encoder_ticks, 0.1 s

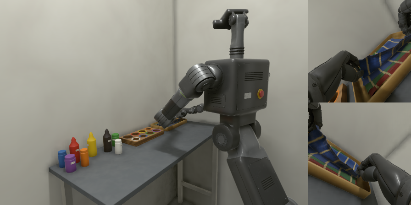R joints 41 31 -47 63 46 -12 3, 675 -220 48, 51 17 -84, 80 27 54, 0, tips 12 56 119, 21 44 122, 2 56 127, -13 53 122, -28 58 110. L joints 47 6 -67 66 -22 -52 78, 640 -14 53, 52 -2 -85, -85 3 -52, 4, tips 16 -39 123, 21 -58 125, 3 -57 125, -13 -58 122, -27 -58 109. Torso joints 391. Base. Camera -572 827 448, 84 -53 -16, -54 -84 -3
2514,2399,1518,2768,2567,1908,2082,0,12,56,119,21,44,122,2,56,127,-13,53,122,-28,58,110,2578,2115,1290,2797,1796,1460,2941,4,16,-39,123,21,-58,125,3,-57,125,-13,-58,122,-27,-58,109,391,0,0,2048

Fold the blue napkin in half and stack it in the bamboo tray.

2531,2407,1505,2777,2579,1868,2083,14,17,29,126,22,61,126,3,56,125,-13,56,122,-27,58,109,2585,2117,1296,2811,1852,1441,2901,18,15,-31,125,21,-60,125,4,-61,126,-13,-61,122,-27,-63,109,391,0,0,2048
